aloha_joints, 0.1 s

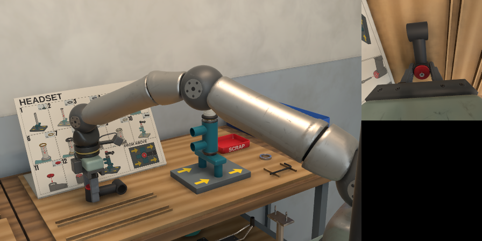R joints -24 63 11 51 -11 67 -57, 657 330 30, 0 0 -100, -100 0 0, 39. Torso joints 474. Camera -395 664 581, 82 -49 -30, -52 -85 -3
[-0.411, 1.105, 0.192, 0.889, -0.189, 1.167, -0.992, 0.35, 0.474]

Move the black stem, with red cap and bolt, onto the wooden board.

[-0.412, 1.106, 0.192, 0.888, -0.189, 1.166, -0.992, 0.57, 0.474]
